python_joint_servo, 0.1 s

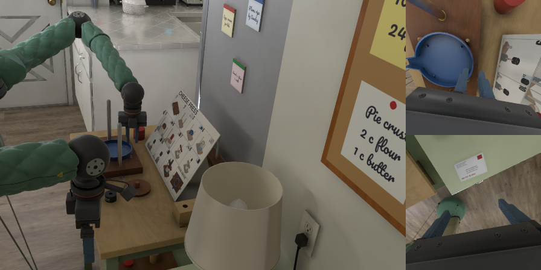R joints 20 115 -12 124 115 -85 26, 497 -549 303, 0 0 -100, 0 -100 0, 110. L joints 115 57 -122 127 -86 73 -23, 608 252 86, 0 0 -100, 100 1 0, 23. Torso joints 590. Base. Camera 564 -1275 968, 19 86 -48, 98 -17 9
right.servo_j([0.357, 2.013, -0.209, 2.167, 2.010, -1.479, 0.451])
right.gripper.move(0.110)
left.servo_j([2.001, 0.986, -2.126, 2.218, -1.499, 1.280, -0.408])
left.gripper.move(0.023)
torso.move(0.590)
base.move(0.000, 0.000, 0.000)

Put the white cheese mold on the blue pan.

right.servo_j([0.355, 2.013, -0.206, 2.166, 2.011, -1.480, 0.452])
left.servo_j([2.064, 1.027, -2.110, 2.177, -1.429, 1.342, -0.542])
